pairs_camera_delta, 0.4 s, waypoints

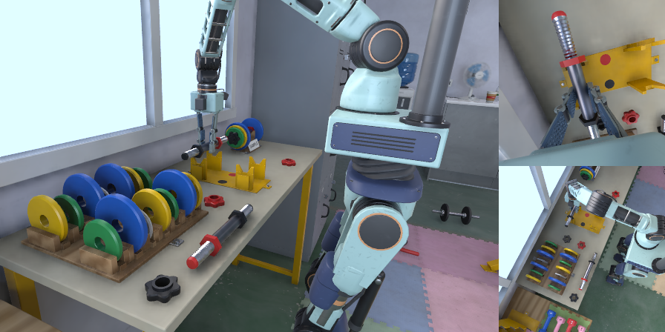R -146 -70 1073, -4 95 31, 92 16 -37, 27. Base. Camera 377, 5 -95 -31

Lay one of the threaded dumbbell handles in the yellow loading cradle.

position x=+2 y=-3 z=-2 rotation rx=+0.1 ry=-0.2 rz=+0.1 grip=-27 | base forward=+0 left=+0 turn_left=+0.0
